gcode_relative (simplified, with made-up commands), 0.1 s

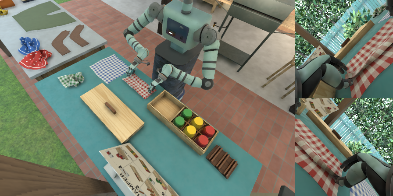R 477 -118 805, 39 0 -92, 92 -1 39, 27, tips 13 20 105, 18 59 106, 4 59 105. L 477 109 806, 39 -1 -92, -92 1 -39, 27, tips 13 -20 105, 18 -59 106, 3 -59 105. Base. Camera 999 469 1646, -45 -33 -83, -67 74 7

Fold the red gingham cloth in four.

T1 G91 G1 X-1.4 Y0.3 Z1.0 A0.0 B0.0 C0.0 S26.4
T2 G91 G1 X-1.3 Y-0.3 Z1.5 A0.0 B0.0 C0.0 S26.7
